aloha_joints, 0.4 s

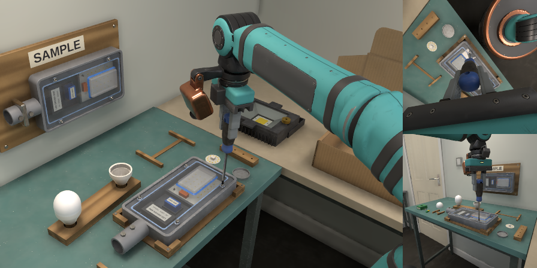R joints 3 -23 114 0 88 -89, 424 -21 214, 0 0 -100, -100 8 0, 31. Camera -263 468 751, 71 -43 -55, -49 -87 5
[0.057, -0.394, 1.990, -0.002, 1.544, -1.547, 0.28]

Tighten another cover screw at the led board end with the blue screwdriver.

[0.056, -0.393, 1.991, 0.000, 1.546, -0.478, 0.20]
